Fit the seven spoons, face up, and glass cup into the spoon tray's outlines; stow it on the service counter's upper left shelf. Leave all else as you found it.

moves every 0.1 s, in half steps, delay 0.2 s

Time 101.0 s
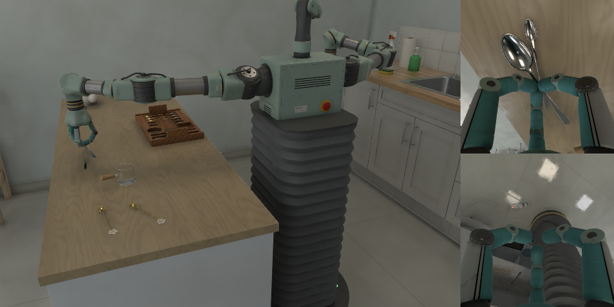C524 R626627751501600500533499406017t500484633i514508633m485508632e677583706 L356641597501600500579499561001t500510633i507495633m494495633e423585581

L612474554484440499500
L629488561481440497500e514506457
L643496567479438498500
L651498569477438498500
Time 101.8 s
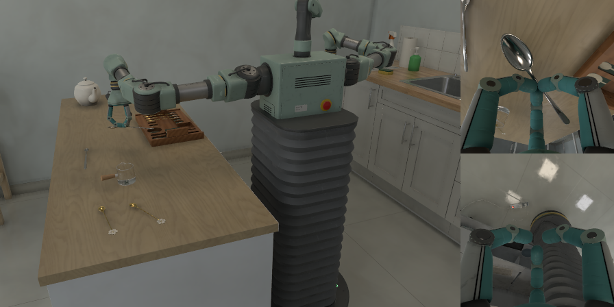C524 R626627751501600500533499406017t500484633i514508633m485508632e677582706 L393632616504599483521515597001t500510633i507495633m494495633e428590568

L653502569474438505500
L651502569473438507500
L631508559477448508500e477478573
L591520540485464505500e484488556
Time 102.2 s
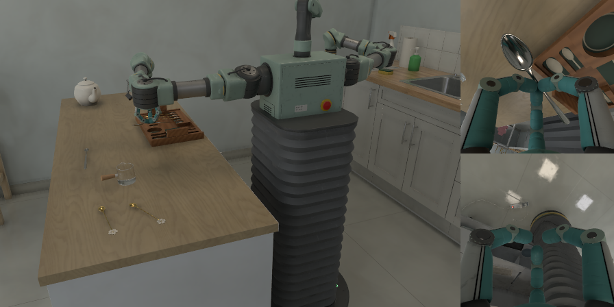C524 R626627751501600500533499406017t500484633i514508633m485508632e677583706 L418632627509596473486528595001t500510633i507495633m494495633e426587574

L550526519492480501500e490500532
L521520506e495502515
Le498500509
hold
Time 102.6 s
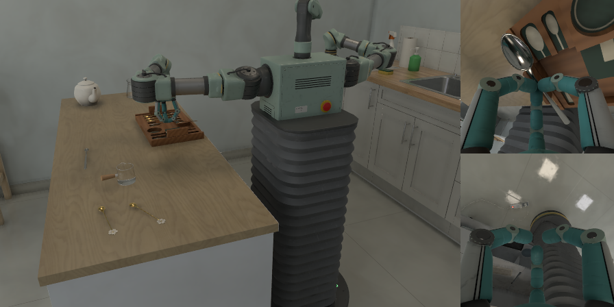C524 R626627751501600499533499406017t500484633i514508633m485508632e677583706 L432635634511594467466535587001t500510633i507495633m494495633e423585583

hold
L502498498
L502502498
L504518497
L506538497
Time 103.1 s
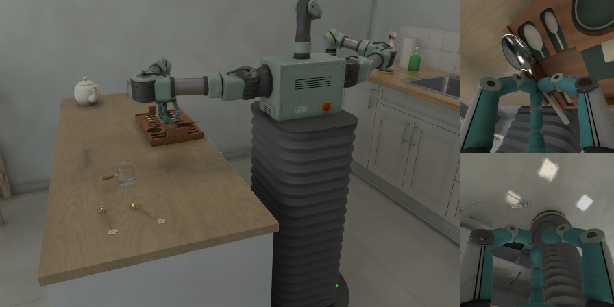C524 R626627751501600500533499406017t500484633i514508633m485508632e677583706 L433636634512593467466535587001t500510633i507495633m494495633e423585583

L506554497
L504558497
L502542498
L502522498
